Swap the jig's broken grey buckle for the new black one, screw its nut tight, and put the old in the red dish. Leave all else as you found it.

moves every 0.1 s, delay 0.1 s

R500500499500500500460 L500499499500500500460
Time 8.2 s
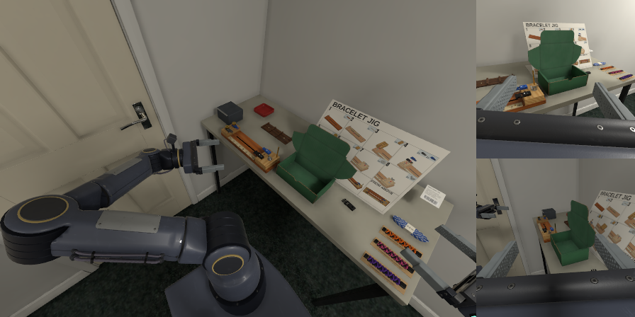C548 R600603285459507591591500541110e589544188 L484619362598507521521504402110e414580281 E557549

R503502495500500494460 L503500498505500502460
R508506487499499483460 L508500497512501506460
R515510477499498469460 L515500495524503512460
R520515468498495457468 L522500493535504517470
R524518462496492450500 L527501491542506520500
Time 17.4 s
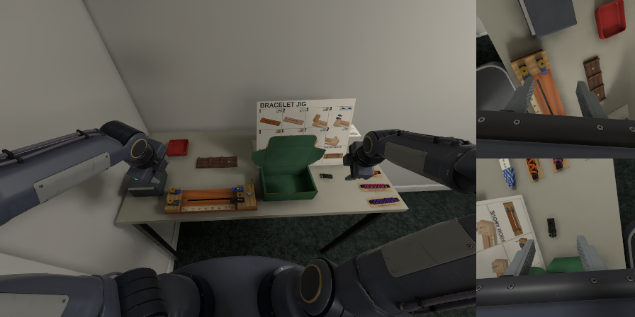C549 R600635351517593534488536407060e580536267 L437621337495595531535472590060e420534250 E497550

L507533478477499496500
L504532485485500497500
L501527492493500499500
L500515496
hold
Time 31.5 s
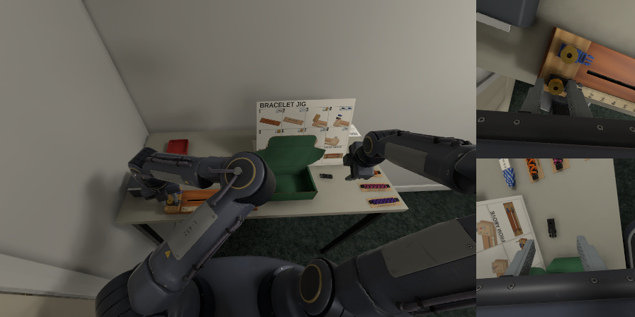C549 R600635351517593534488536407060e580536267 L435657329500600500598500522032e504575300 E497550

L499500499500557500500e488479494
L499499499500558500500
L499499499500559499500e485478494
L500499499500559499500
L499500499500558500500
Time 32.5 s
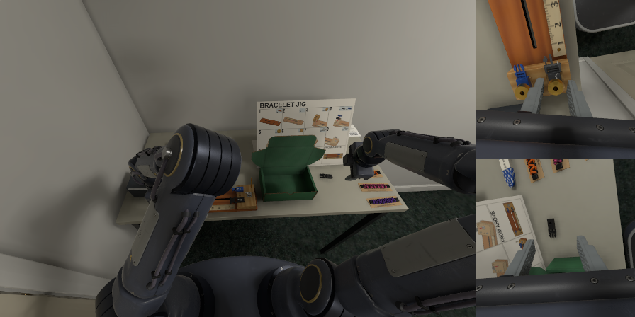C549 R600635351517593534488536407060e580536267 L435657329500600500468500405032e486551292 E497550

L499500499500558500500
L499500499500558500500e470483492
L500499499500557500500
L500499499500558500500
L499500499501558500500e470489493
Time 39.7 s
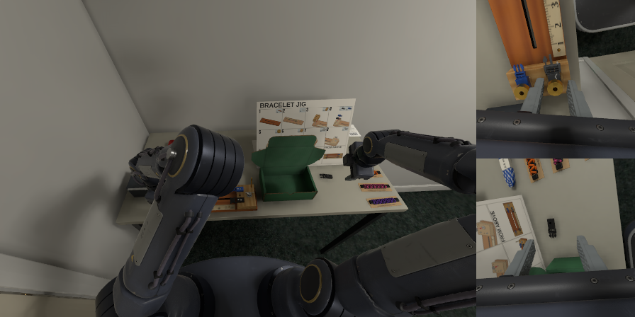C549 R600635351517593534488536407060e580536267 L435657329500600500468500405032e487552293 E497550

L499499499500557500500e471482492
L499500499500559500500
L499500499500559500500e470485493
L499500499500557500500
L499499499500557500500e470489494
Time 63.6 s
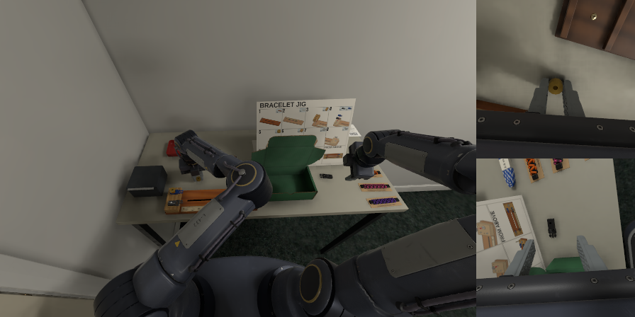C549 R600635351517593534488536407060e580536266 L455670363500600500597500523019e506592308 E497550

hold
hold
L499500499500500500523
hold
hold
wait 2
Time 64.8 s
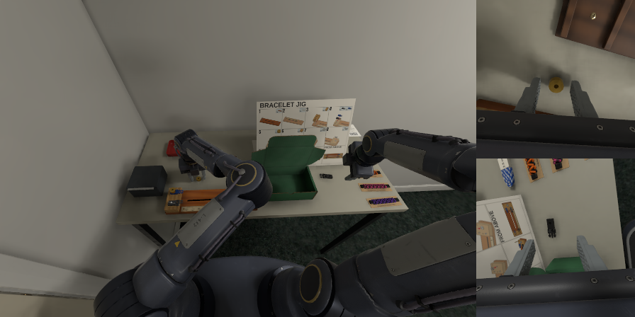C549 R600636352516594531488533406060e580537269 L454668363500600500597500522042e506591307 E497550

R504520533481496509500 L499454497500503499500e496475492
R503528529483496508500 L494454488501516497500e492467490
R502533521487497506500 L487459478502530494500e486461489
R500529511493498504500 L483470470503541491500e481458489
R499523504 L482482466504547490500e476460491
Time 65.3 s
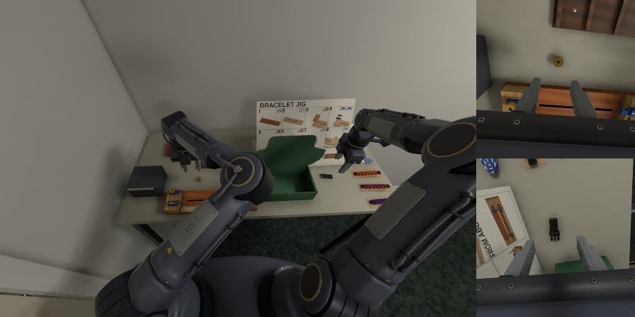C550 R602648366501600502491502400060e588552297 L452646359504600501600496500042e503576301 E497550

R499512500 L482489465506549490500e473460490
L481490465508550490500e468460489
L481490465511550491500e463461487
L481491465512550491500e459462485
L482498467513547491500e456467487
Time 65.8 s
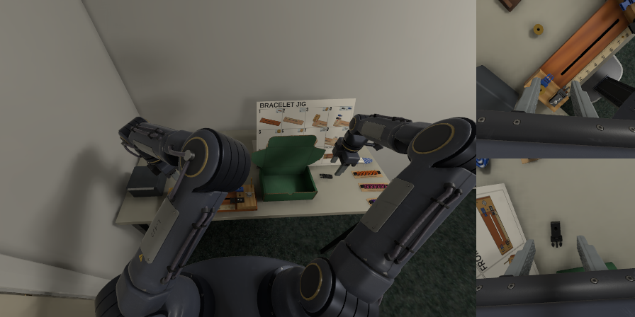C550 R602655368499600500492500400060e589556301 L443639341523597502562487423042e487555295 E497550

L483506469514542492500e455474491
L488516479510528494500e468488500
L494521489504514498500e482500509
L498515497501504500500e494504509
R500499499
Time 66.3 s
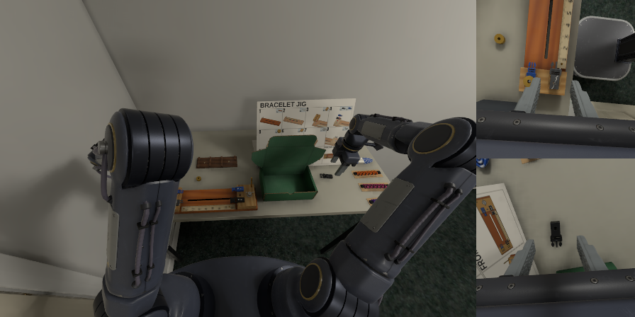C549 R602655368500600500492500400060e590556301 L437644329536593502506500400042e469544293 E497550

L500500498500500500500
hold
L500501499500500500495
L503510500
L507520500
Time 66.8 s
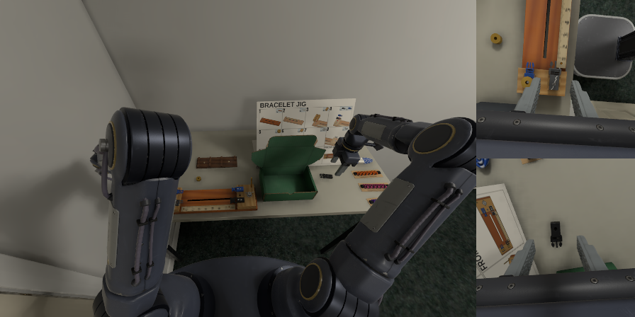C549 R602655368500600501492500400060e589556301 L437645329536593502505500400042e469545293 E497550

L509525500500500500500
L509524500
L507520499
L505515499e503509510
L503509499
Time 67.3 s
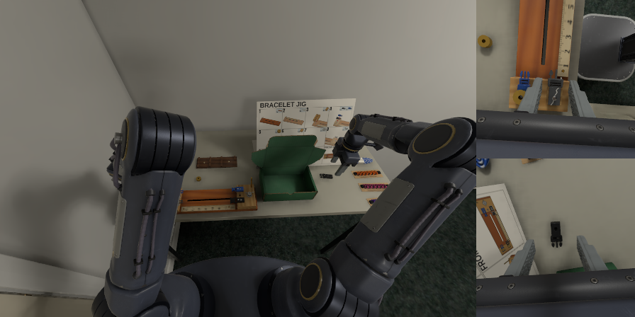C549 R602655368500600501492500400060e589556301 L441657329536593501505500400037e469548299 E497550

hold
hold
hold
L499500499500500500462
hold
hold
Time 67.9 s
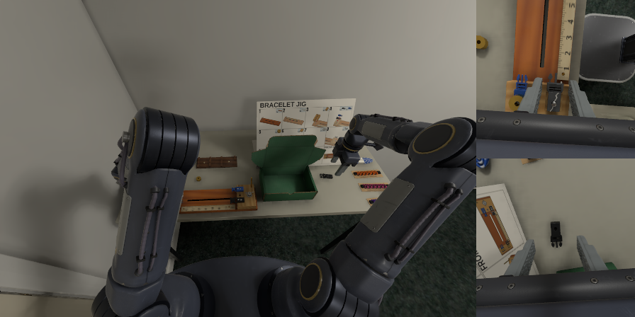C549 R602655368500600501492500400060e589556301 L442659329536593502505500400037e470550301 E497550

hold
hold
hold
L499493499
L499483499
L498473501502504500500
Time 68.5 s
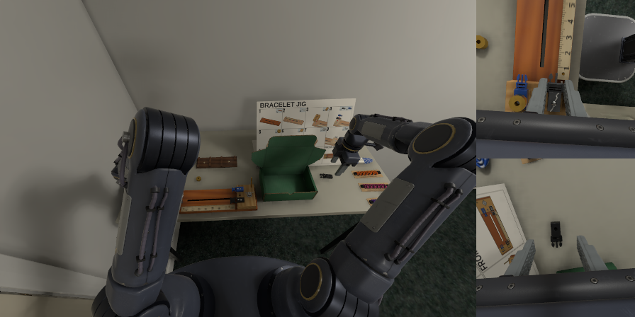C550 R602655368500600500492500400060e589556301 L442658329536593502505500400023e470550300 E497550

L496467503505510501500
L492467507509520503500e497485477
L488470511515533506500e492485478
L484474514518543508500
L483479515518546509500
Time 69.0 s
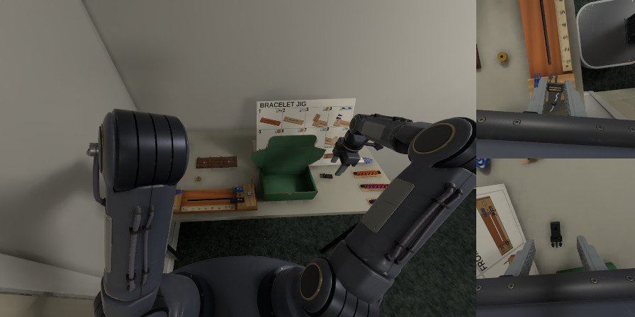C549 R602655368500600500492500400060e589556301 L439643332532595505476513404023e468542288 E497550

L483482515518547510500
L483483515517546511500e480490485
L483482515516546511500e481492487
L483482515515547512500e480493488
L484482515513547513500
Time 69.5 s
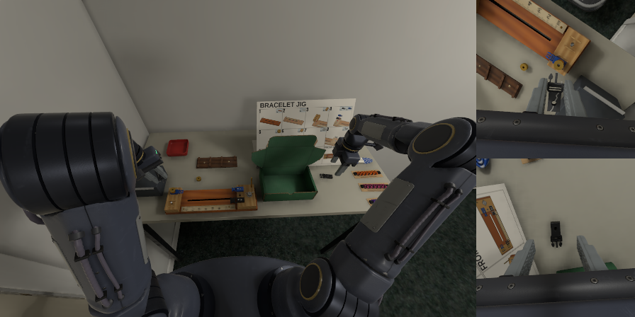C549 R602655368500600501492500400060e589556301 L430633341521597512411524462023e457535279 E497550

L483482515512547514500
L483482515511547515500
L483482515511546515500e482498491
L484482515509546516500e485499493
L484481515508547517500e484499495
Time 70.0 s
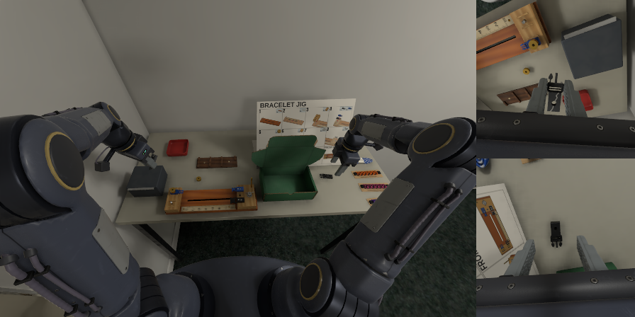C549 R602655368500600500492500400060e590556301 L422624349510597520412500547023e446533273 E497550

L483481515507548518500e485500496
L483482515506547518500e487500498
L483481515505547519500e488501499
L484481515504546519500e490501500
L484482515503546520500
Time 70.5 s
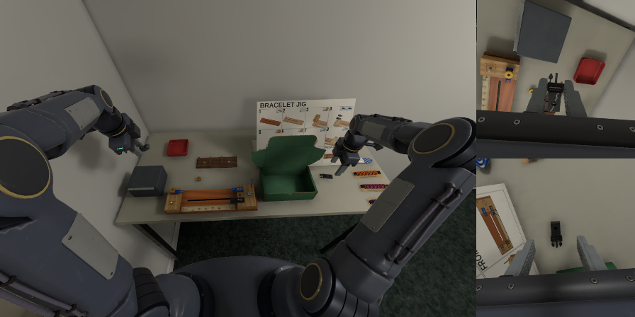C549 R602655368500600501492501400060e590556301 L413614358499596528482473595023e438533271 E497550

L484482515502545521500
L485482513501542521500
L487484511500537519500
L490488509500527514500
L492492506500518510500
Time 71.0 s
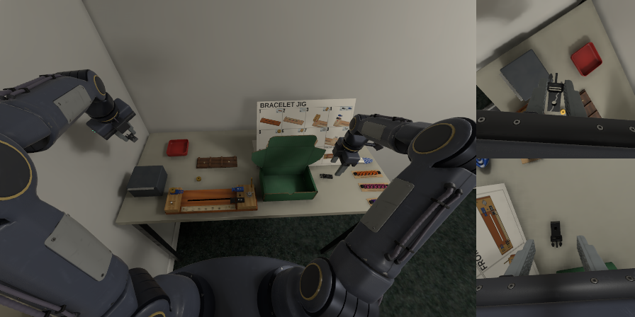C549 R602655368500600501492500400060e590556301 L406605365488593535562480576023e433533271 E497550

L496496502500510505500
hold
hold
L500499499500500500500
hold
R500505499500500500481
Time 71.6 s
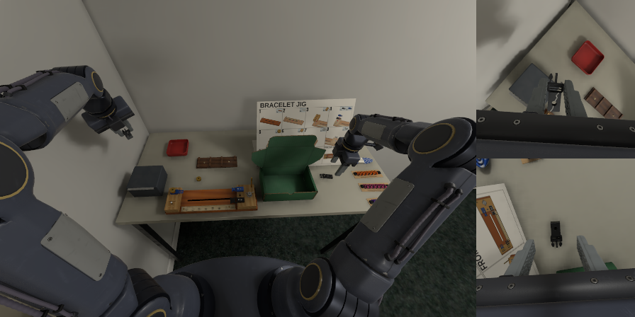C549 R602655368500600501492500400060e590556301 L404603367486592537576486563023e432534271 E497550

R499517499
R499526499499501500500
R499529499
R500526500
R500521499
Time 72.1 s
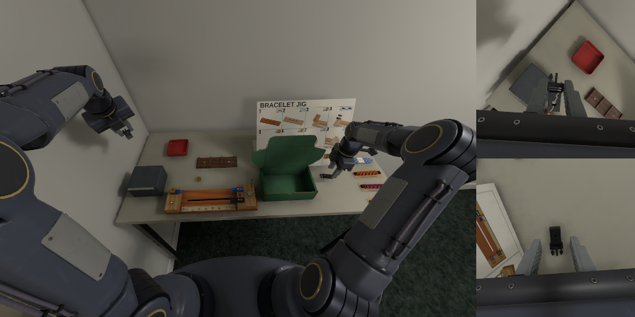C549 R602664368500600499491499400041e591560305 L404603367486592537577486563023e432534272 E497550

R499514499
R499506499
hold
hold
hold
hold
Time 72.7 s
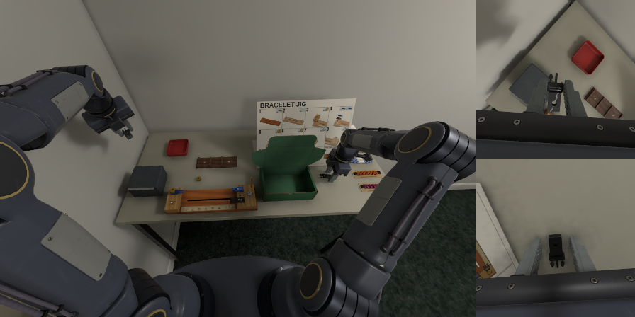C549 R602671368500600500491500400041e592563308 L404603367486592537576486563023e432534271 E497550

R500499499500500500460
hold
hold
hold
hold
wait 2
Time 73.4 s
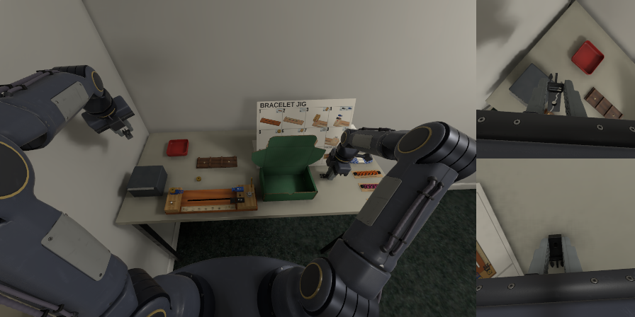C549 R602671368500600499491499400017e592563308 L404603367486592537576486563023e432534272 E497550

hold
R499492499
R499480499
R499468499
R500461500
R500462500
R500469499
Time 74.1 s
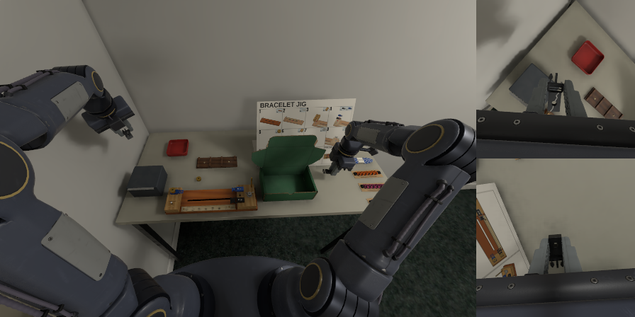C549 R602660368500600500491500400017e590558303 L404603367486592537576486563023e432534271 E497550

R500481499
R500491499
hold
hold
R496487493501504499500
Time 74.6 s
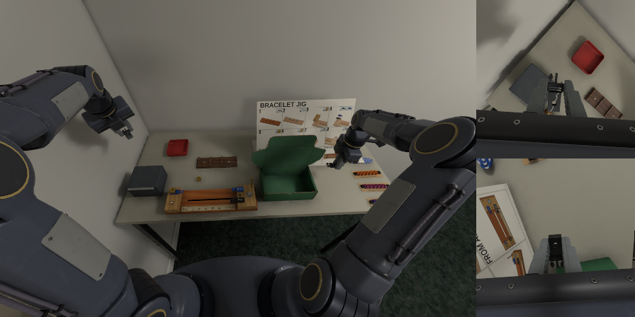C549 R602651368500600499491499400017e589555300 L404603367486592537576486563023e432534272 E497550

R492472485501508499500
R485458476500513500500
R478453471499518500500
R468453470499522500500
R460458470500526500500
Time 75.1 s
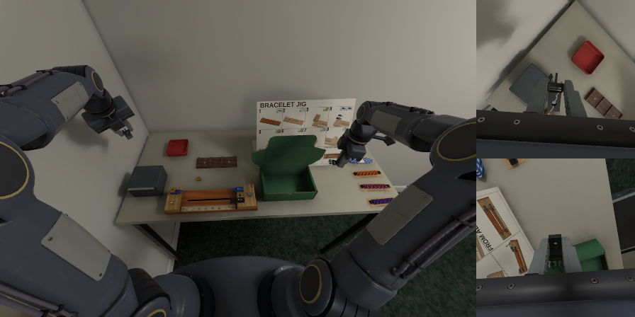C549 R596636359500600500473500404017e584545288 L404603367486592537576486563023e432534272 E497550

R452467472500528501500
R446474474499530501500
R441483477499531500500
R439490479499531500500
R437494480500531501500
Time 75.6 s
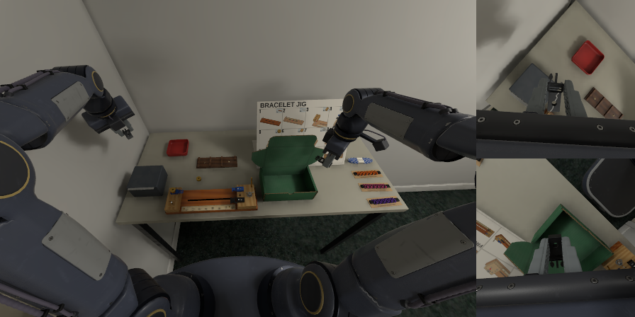C549 R571620346501600500429501429017e577536272 L404603368486592537576486563023e433534272 E497550

R436495481500531501500
R436497482500532500500
R436499483500532500500
R435502486500532501500
R436504487500531501500
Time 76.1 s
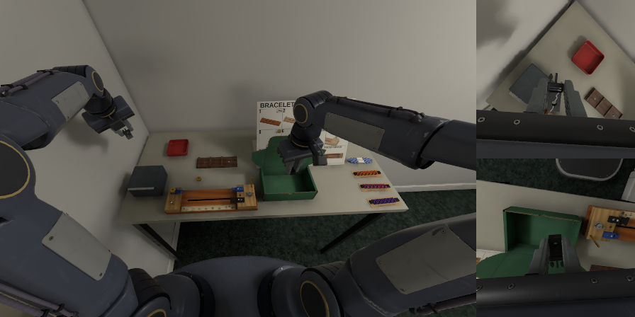C549 R538618337501600500402501478017e574535271 L404603368486592537576486563023e433534272 E497550

R435507489500532501500
R435509491500532501500
R437512494500531501500
R436515495500532501500
R437517497501532500500
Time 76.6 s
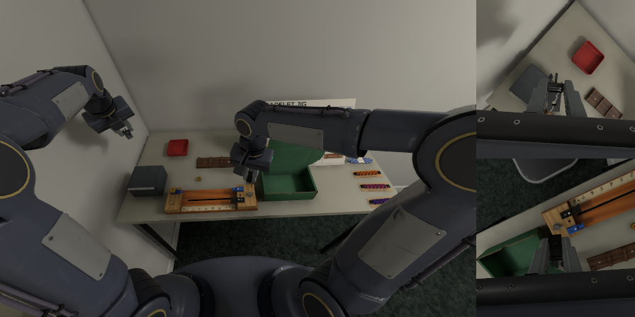C549 R505622332501600500406501534017e561535285 L404603368486592537576486563023e433534272 E497550

R438517498501531500500
R438517498501531501500
R437518498501532501500
R437518498501532501500
R437518499501531501500
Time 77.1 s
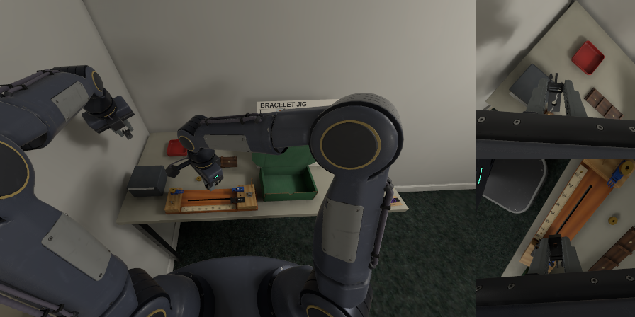C549 R472631330501600500439501579017e534540295 L404603367486592537576486563023e433534272 E497550

R439518499501531501500
R441520499500530501500e447529504 L501499499
R453525499501524501500e457529504
R467531500501517501500
R483533500501510501500
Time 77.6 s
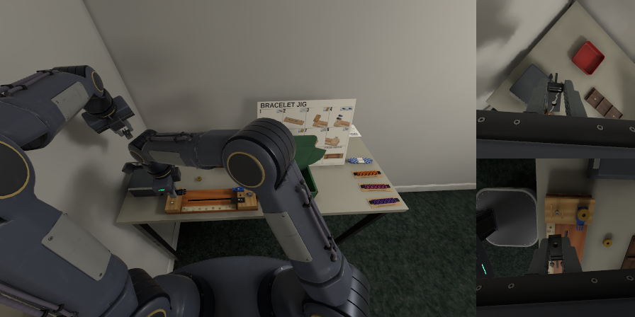C549 R441642329501600500486500599017e506554297 L404603367486592537576486563023e433534272 E497550

R495527501
R501515500
R501504500
hold
hold
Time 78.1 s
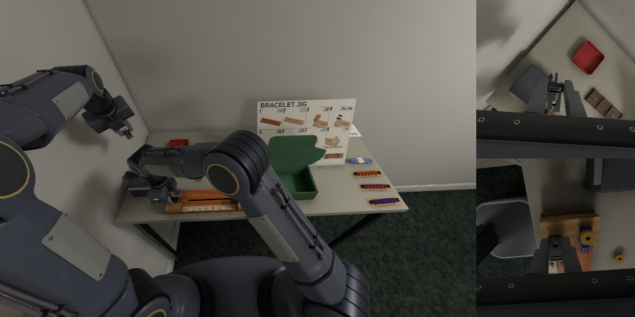C549 R436654329500600501495499600017e499560298 L404603367486592537576486563023e433534272 E497550

hold
hold
R502499500
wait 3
R501503499
R501506498
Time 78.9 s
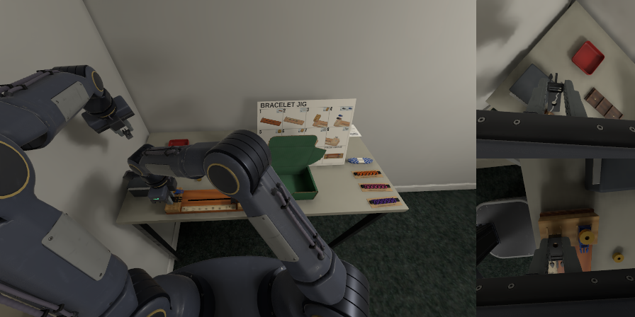C549 R437654330500600501495499600017e500560298 L404603367486592537576486563023e433534272 E497550

R501508498
R501507499
R501504499
hold
R501499499
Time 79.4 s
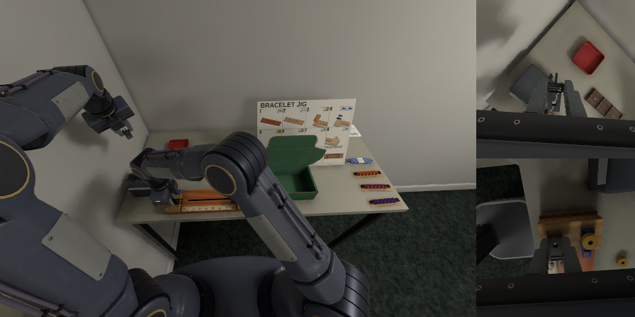C549 R437657329500600501495499600017e499561299 L404603367486592537576486563023e433534272 E497550

hold
R501500499
R501502499
R501505499
R501507499
R501507499
R501504499
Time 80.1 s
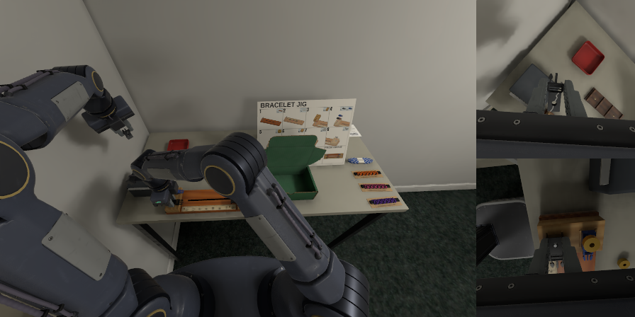C549 R437659329500600501495499600017e498562299 L404603367486592537576486563023e433534272 E497550

hold
hold
R501502499499500500517
hold
hold
hold
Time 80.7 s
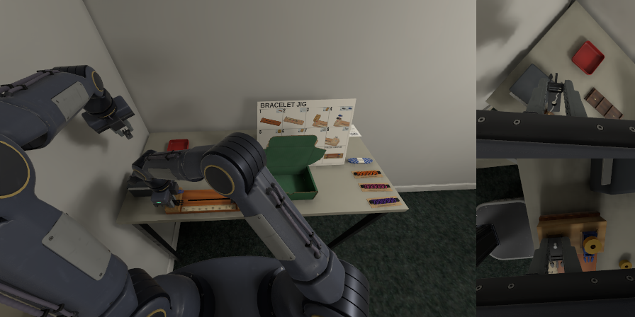C549 R436660329500600500495500600017e498562300 L404603368486592537576486563023e433534272 E497550

hold
hold
R501492500
R501480500
R503470499501493500500
